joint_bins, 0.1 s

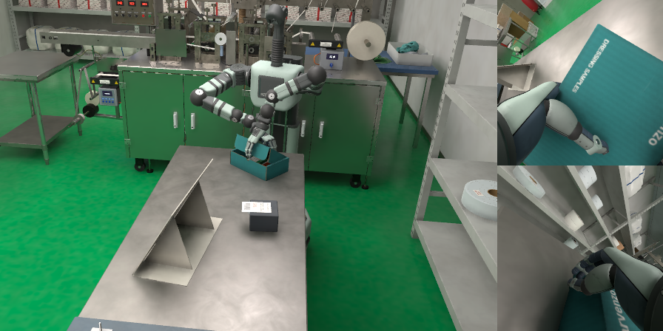R joints 76 27 69 123 5 34 -102, 347 102 848, 14 34 -93, 33 87 37, 8, tips 12 29 105, 17 50 105, 3 49 105, -11 50 102. L joints 119 20 53 106 44 -1 -35, 479 66 904, -23 13 -97, -83 49 26, 81, tips 13 16 100, 18 -94 102, 4 -95 102, -10 -95 100. Torso joints 717. Base. Camera 2385 793 1814, -83 -33 -44, -39 92 3

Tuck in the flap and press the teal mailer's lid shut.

128 128 128 128 128 128 128 25 128 128 128 128 128 128 128 128 128 128 128 128 128 128 128 128 128 128 128 255 128 128 128 128 128 128 128 128 128 128 128 128 128 128 128 128
